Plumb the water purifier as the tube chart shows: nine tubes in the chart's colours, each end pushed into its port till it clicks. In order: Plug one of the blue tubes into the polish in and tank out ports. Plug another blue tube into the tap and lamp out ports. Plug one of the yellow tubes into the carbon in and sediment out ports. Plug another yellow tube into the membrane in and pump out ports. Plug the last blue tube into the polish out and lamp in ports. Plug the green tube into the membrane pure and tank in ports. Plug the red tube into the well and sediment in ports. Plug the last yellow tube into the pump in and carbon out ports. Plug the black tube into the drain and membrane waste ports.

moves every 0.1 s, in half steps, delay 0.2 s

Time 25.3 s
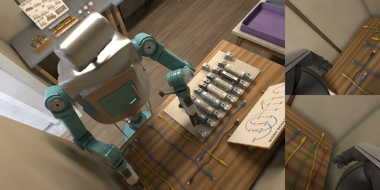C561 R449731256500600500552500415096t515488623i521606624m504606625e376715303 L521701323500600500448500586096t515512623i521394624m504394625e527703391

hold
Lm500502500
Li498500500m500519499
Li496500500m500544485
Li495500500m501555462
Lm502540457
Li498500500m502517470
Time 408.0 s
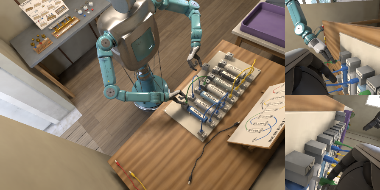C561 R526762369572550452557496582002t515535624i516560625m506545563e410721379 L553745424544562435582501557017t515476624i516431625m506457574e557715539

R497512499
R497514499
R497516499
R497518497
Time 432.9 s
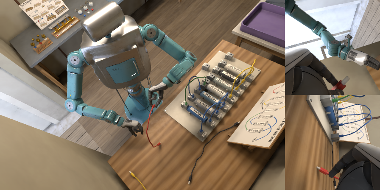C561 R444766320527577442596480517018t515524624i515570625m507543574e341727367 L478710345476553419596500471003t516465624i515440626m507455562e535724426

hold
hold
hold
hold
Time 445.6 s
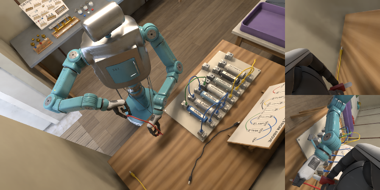C561 R439709332535579450579504561003t516535624i516560625m507545562e338687350 L475761317524573436581522555003t515466624i516441625m507456567e516739424

R519494481478524486500 L516402499487532487500
R525492481477524487500 L516400499487532487500m500499498
R528490482477524489500 L516400499487532485500e544430481
R528490484481520487500 L516400499487532485500e534436482
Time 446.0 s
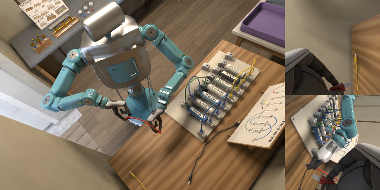C561 R440707327531567432589504545003t516535624i516560625m507545562e335687351 L478740317514564425593516532003t515466624i516441625m507456564e531724420

R525492485484518489500 L516402499489532485500e525440481
R516494491487514492500 L515408499489530487500
R509496495490508495500 L510420499490526489500
L506444500493518492500
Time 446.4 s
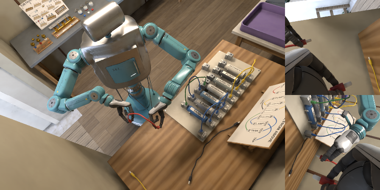C561 R446705323525554419595501530003t516535624i516560625m507545562e341692349 L481718317502555417599507507003t516466624i516441625m507455563e539710416

R502500499 L504464499494512496500
L502484499
L502496499
hold
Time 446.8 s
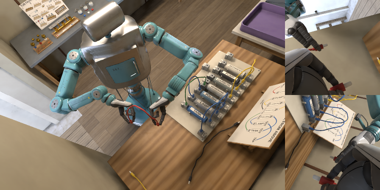C561 R447704322523550416596500527003t516535624i516560625m507545562e343694349 L482705317493550414600501492003t516466624i516441625m507455562e540704413

hold
hold
hold
hold
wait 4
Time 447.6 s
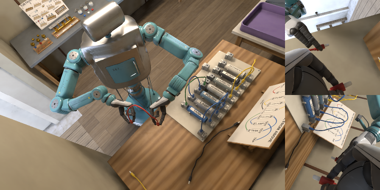C561 R447704322523550416596500527003t516535624i516560625m507545562e343694349 L483704317493550414600501492003t516466624i516441625m507455562e540704413

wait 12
Rt501515495i502484494
hold
hold
hold
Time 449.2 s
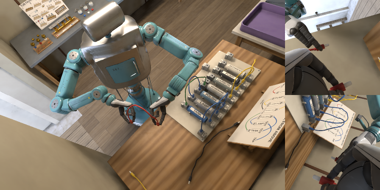C561 R447704322523550416596500527003t516535624i516560625m507545562e343694349 L483704317493550414600501492003t516466624i516441625m507455562e540704413

hold
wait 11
Lt500485495
hold
hold
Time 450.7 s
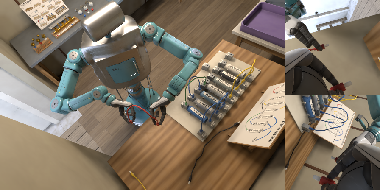C561 R447704322523550416596500527003t516535624i516560625m507545562e343694349 L483704317493550414600501492003t516466624i516441625m507455562e540704413

hold
hold
hold
hold
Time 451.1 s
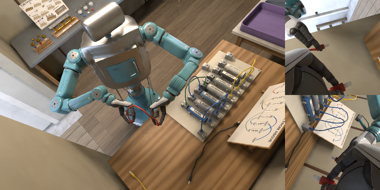C561 R447704322523550416596500527003t516535624i516560625m507545562e343694349 L483704317493550414600501492003t515466624i516441625m507455562e540704413

hold
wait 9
Rt500515495
hold
hold
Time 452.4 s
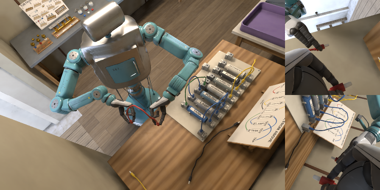C561 R447704322523550416596500527003t516535624i516560625m507545562e343694349 L483704317493550414600501492003t515466624i516441625m507455562e540704413

hold
hold
hold
hold
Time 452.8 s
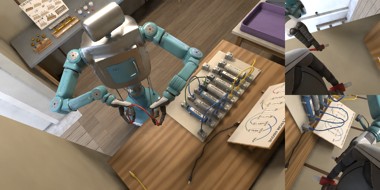C561 R447704322523550416596500527003t515535624i516560625m507545562e343694349 L483704317493550414600501492003t515466624i516441625m507455562e540704413

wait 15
Lt502485495
B498505505
B495514514
B491523523
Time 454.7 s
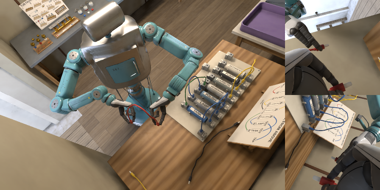C561 R447704322523550416596500527003t515535624i516560625m507545562e343694349 L483704317493550414600501492003t515466624i516441625m507455562e540704413

R506498504501502502500 B488531530
B485539537
B483545544
B480550550
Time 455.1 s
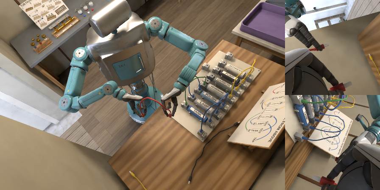C561 R466704332529550419594500534003t515535624i516560625m507545562e358694350 L503704329500550414600501500003t515466624i516441625m507455562e550704427

B478555554
B476558557
B475560560
B474561562
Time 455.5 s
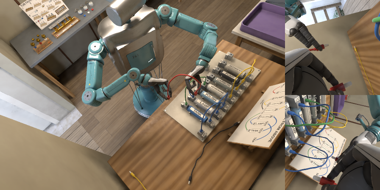C561 R504704357541550424588500548003t515535624i516560625m507545562e392694357 L540704360513550415599501516003t515466624i516441625m507455562e571704462

B475562562
B475561560
R500500500 B476558557
B478554554
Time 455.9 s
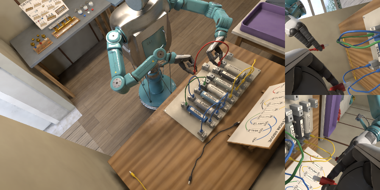C561 R543704394555550433577500564003t515535624i516560625m507545562e433694373 L578704404530550419594501535003t515466624i516441625m507455562e588704510

B480550550
B482545545
B485539538
B488531531
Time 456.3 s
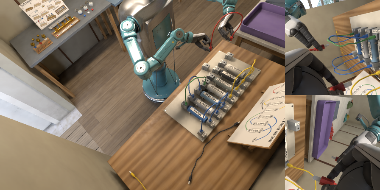C561 R570704432565550443565501576003t515535624i516560625m507545562e466694393 L603704448542550425587501549003t516466624i516441625m507455562e596704555

Rt502515495 B491523523
L498500494502500499500 B494515515
L499500496 B498507507
hold
